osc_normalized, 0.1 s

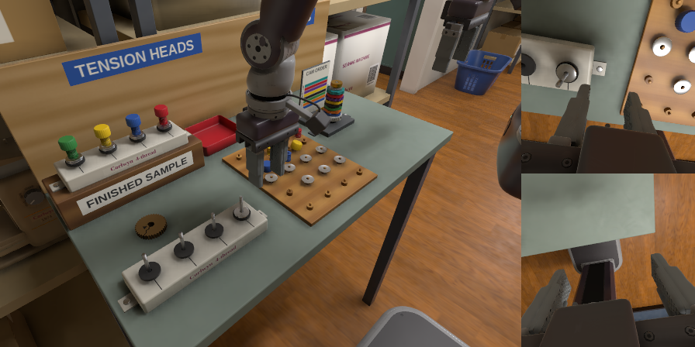R 331 -159 212, 0 0 -100, 0 -100 0, 94. L 411 323 101, 0 1 -100, -2 -100 -1, 41. Base. Camera 87 637 454, 58 -53 -62, -67 -74 1

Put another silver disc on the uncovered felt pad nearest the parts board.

[0.001, -0.002, -0.001, 0.000, 0.000, 0.000, -1.00, -0.001, -0.140, -0.034, 0.000, 0.000, 0.000, 0.13, 0.000, 0.000, 0.000]
